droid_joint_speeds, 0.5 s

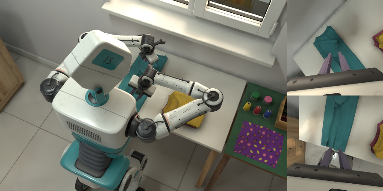R joints 101 44 -92 137 99 -68 90, 287 -54 116, -1 34 -94, 4 -94 -34, 29. L joints 91 2 -83 76 75 -98 40, 523 -26 118, 24 10 -97, -50 -84 -21, 29. Torso joints 277. Base. Camera -466 -485 1541, 47 23 -85, 43 -90 -1

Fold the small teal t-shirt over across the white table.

[-0.02, 0.04, 0.02, 0.00, 0.06, -0.09, -0.49, 0.78, -0.01, 0.43, 0.03, 0.58, 0.11, 0.00, -0.14, 0.78, 0.002, 0.000, 0.000, 0.000]
